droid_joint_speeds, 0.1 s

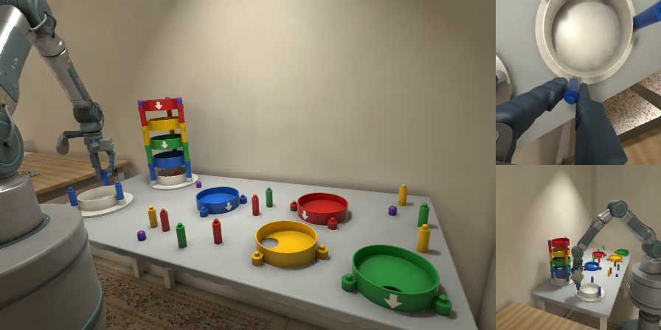R joints -35 40 101 0 38 -4, 490 319 89, 0 0 -100, -62 78 0, 20. Torso joints 94. Base. Camera -180 -664 397, 86 43 -28, 43 -90 -6

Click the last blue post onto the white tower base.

[0.01, 0.05, 0.01, 0.00, -0.06, -0.01, 1.00, 0.000, 0.000, 0.000, 0.00]
